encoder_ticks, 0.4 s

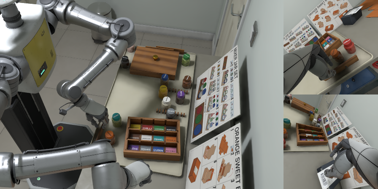R joints 75 92 -77 101 121 -49 -33, 614 -449 198, 0 0 -100, 65 76 0, 31, tips 13 18 134, 17 83 135, 7 47 80, -11 43 71. L joints 93 4 -88 109 -131 97 -59, 395 -161 63, 7 -1 -100, -99 8 -7, 6, tips 16 -34 134, 17 -66 136, 7 -47 80, -11 -44 71. Torso joints 743. Base. Camera 694 -827 1099, -11 64 -76, 99 16 0
2897,3095,1177,3195,3423,1485,1667,31,13,18,134,17,83,135,7,47,80,-11,43,71,3110,2099,1052,3289,555,3151,1376,6,16,-34,134,17,-66,136,7,-47,80,-11,-44,71,743,0,0,2048

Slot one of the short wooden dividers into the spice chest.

2896,3094,1177,3194,3423,1485,1667,32,13,18,134,17,83,135,7,47,80,-11,44,71,3096,2091,1033,3275,539,3136,1377,7,15,-34,134,17,-67,136,7,-47,81,-11,-44,72,743,0,0,2048
